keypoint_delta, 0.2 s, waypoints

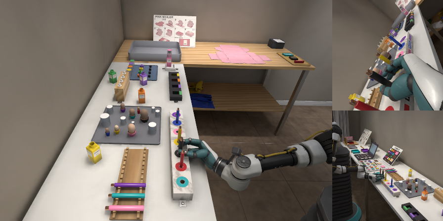R 78 551 546, -100 -1 6, 6 2 100, 20, tips 15 29 125, 24 63 126, 7 63 126, -10 42 56, -22 42 51. Base. Camera 620, 2 57 82, 100 -3 0

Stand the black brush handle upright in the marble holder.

R498498500501501492501502508t500497500i500505500m500505500r500498507l500498505 B500500500
